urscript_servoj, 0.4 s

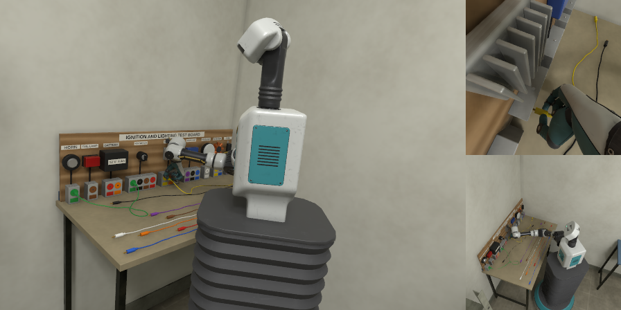R joints 11 52 82 32 -88 136, 420 -620 42, 52 9 -85, -60 -67 -44, 0, tips 17 37 106, 18 58 108, 7 45 63, -10 43 56, -22 42 51. Torso joints 339. Base. Camera 67 838 555, 2 -97 -22, -99 -5 12
servoj([0.1877, 0.9003, 1.4393, 0.5556, -1.5410, 2.3748])
rq_move(255)
set_thumb([0.017, 0.037, 0.106])
set_index([0.018, 0.058, 0.108])
set_middle([0.007, 0.045, 0.063])
set_ring([-0.010, 0.043, 0.056])
set_little([-0.022, 0.042, 0.051])
set_torso([0.339])
set_base([0.000, 0.000, 0.0000])

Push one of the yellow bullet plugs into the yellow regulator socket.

servoj([0.3086, 0.8391, 1.3297, 0.4877, -1.5934, 2.3342])
set_thumb([0.022, 0.063, 0.085])
set_index([0.025, 0.031, 0.087])
set_middle([0.007, 0.044, 0.063])
set_ring([-0.011, 0.043, 0.056])
set_little([-0.021, 0.041, 0.051])
set_base([0.000, 0.000, 0.0001])
